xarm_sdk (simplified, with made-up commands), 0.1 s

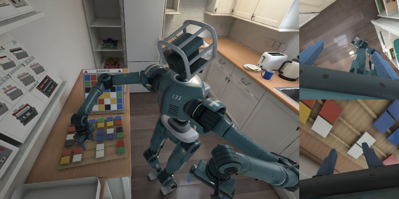R 554 -172 108, -1 0 -100, -87 -50 1, 57. L 272 402 295, 0 0 -100, 34 -94 0, 110. Base. Camera 580 449 876, -47 -63 -62, -82 57 4
right.set_servo_cartesian([554.0, -172.2, 108.5, 179.5, 0.2, -59.9])
right.set_gripper_position(441)
left.set_servo_cartesian([271.9, 402.1, 295.0, -179.8, 0.1, 20.1])
left.set_gripper_position(850)
base.move(0.0, 0.0, 0.0)

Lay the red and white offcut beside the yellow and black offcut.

right.set_servo_cartesian([553.6, -173.1, 108.8, 179.6, 0.2, -60.0])
left.set_servo_cartesian([271.1, 401.2, 295.5, -179.8, 0.0, 20.1])
base.move(6.1, 9.6, 2.2)
